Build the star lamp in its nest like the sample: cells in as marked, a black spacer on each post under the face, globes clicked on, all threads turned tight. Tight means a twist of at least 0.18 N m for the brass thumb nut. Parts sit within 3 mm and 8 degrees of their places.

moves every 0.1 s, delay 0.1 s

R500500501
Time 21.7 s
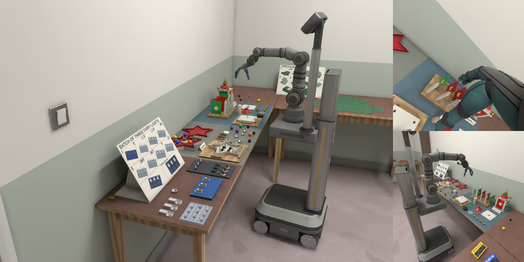C522 R585632852500600500411500545081t513490603i518589604m503590605e671589794

Rm500499500
Ri498500500m500484499
Ri496500500m500463488
Ri496500500m501453468
Ri497500500m502464463
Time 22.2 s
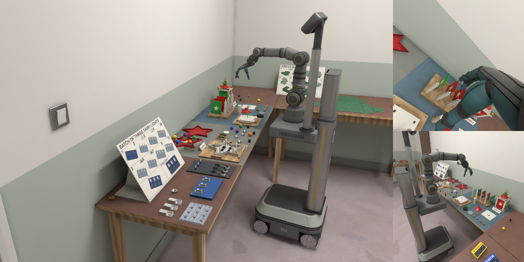C522 R585632852500600500411500545074t513490603i515589604m503563600e671589794

Rm501483472
hold
Rm500498494
Rm500500496
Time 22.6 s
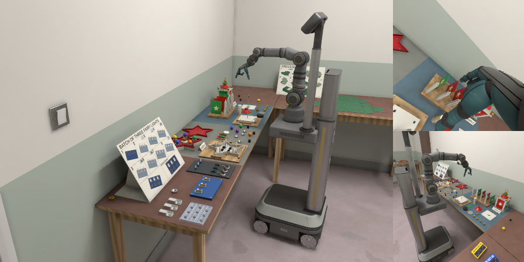C522 R585632852500600500411500545061t513490603i513589604m505537566e671589794

B500504502
B500515506
B499530511
B498544516
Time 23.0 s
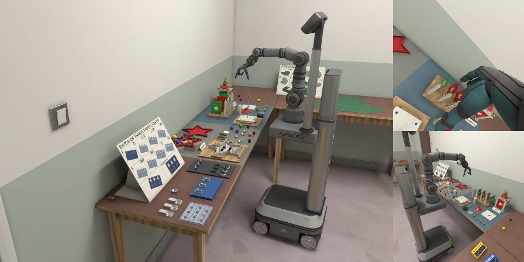C522 R583632848500600500410500544061t513489603i513589604m505537563e670589792

B498553519
B498558521
R499500500 B498558521
B498553520
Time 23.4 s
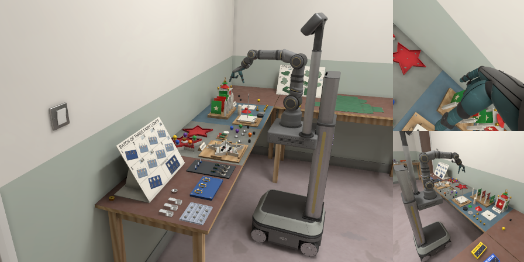C522 R570632821500600500408500539061t513489603i513589604m505537563e661589772

B498545517
B499533512
B500518506
hold
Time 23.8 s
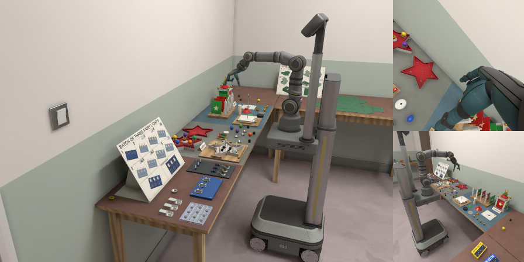C522 R561632799500600500406500535061t513489603i513589604m505537563e653589753

hold
hold
hold
hold
